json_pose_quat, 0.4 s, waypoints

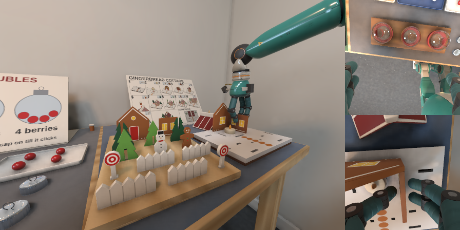R 394 -530 73, -1 -8 -100, -11 -99 8, 16, tips 0 -17 145, 12 16 146, -12 16 146. L 355 323 296, 0 0 -100, 0 -100 0, 126, tips 0 75 145, 12 -74 147, -12 -74 147. Base. Head -34 10. Camera 168 -52 168, 81 -55 -18, -56 -83 0
{"right": {"position": [0.394, -0.530, 0.073], "rotation": [0.039, 0.998, -0.056, -0.002], "gripper": 0.016, "thumb": [0.000, -0.017, 0.145], "index": [0.012, 0.016, 0.146], "middle": [-0.012, 0.016, 0.146]}, "left": {"position": [0.355, 0.323, 0.296], "rotation": [0.000, 1.000, 0.000, 0.000], "gripper": 0.126, "thumb": [0.000, 0.075, 0.145], "index": [0.012, -0.074, 0.147], "middle": [-0.012, -0.074, 0.147]}, "base": [0.000, 0.000, 0.000], "head": [-0.598, 0.177]}

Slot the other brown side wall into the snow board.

{"right": {"position": [0.403, -0.510, 0.154], "rotation": [0.039, 0.992, -0.119, -0.002], "gripper": 0.017, "thumb": [0.000, -0.018, 0.146], "index": [0.012, 0.017, 0.146]}, "head": [-0.600, 0.179]}
